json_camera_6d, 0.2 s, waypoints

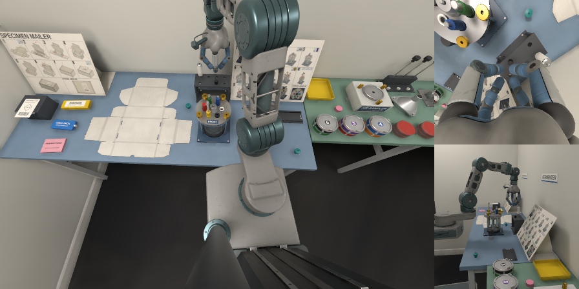R -7 -346 699, 1 42 91, 1 -91 41, 22, tips 0 -20 158, 20 0 158, 0 21 158, -20 0 157. Base. Camera 755, 0 -40 -92
{"arm": {"position": [-0.007, -0.346, 0.699], "rotation": [-1.000, -0.010, 0.012, 0.014, -0.910, 0.415], "gripper": 0.022, "thumb": [0.000, -0.020, 0.158], "index": [0.020, 0.000, 0.158], "middle": [0.000, 0.021, 0.158], "ring": [-0.020, 0.000, 0.157]}, "base": [0.000, 0.000, 0.000]}

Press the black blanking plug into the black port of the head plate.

{"arm": {"position": [-0.003, -0.343, 0.751], "rotation": [-1.000, -0.012, 0.006, 0.014, -0.916, 0.402], "gripper": 0.022, "thumb": [0.000, -0.021, 0.158], "index": [0.021, 0.000, 0.158], "middle": [0.000, 0.020, 0.157], "ring": [-0.020, 0.000, 0.157]}, "base": [0.000, 0.000, 0.001]}
